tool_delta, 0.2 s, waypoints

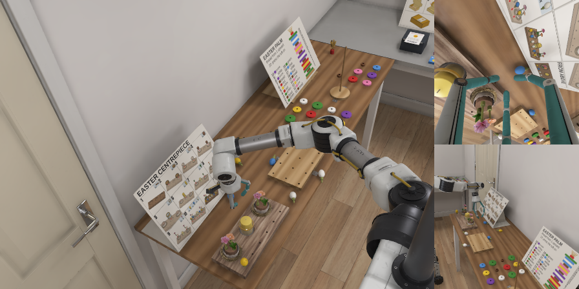R -55 1315 1014, 9 95 30, 12 -30 95, 39, tips 0 -26 199, 23 13 200, -23 13 199. Base. Camera 1388, -7 70 71, 100 10 0

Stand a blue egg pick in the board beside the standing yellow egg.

R499500507501500501499t500499500i500500500m500500500 B500500500
